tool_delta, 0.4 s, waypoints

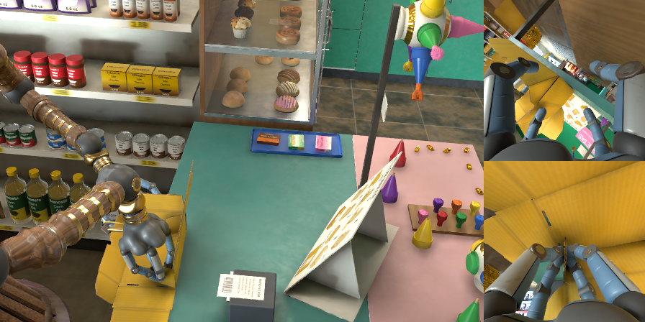R -182 1102 1090, 26 96 -8, 88 -20 44, 1, tips 0 -10 177, 11 2 178, 1 11 177, -10 0 177. L -276 1114 1345, 61 41 -67, -25 91 33, 133, tips 0 77 179, 77 0 179, -1 -75 179, -77 0 179. Base. Camera 1140, 2 56 83, 100 -3 0

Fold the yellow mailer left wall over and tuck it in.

R505496510503502500499t501523484i465498473m500466475r533500474 L501491501498502497485t500492500i492500500m501508500r508500500 B500500500
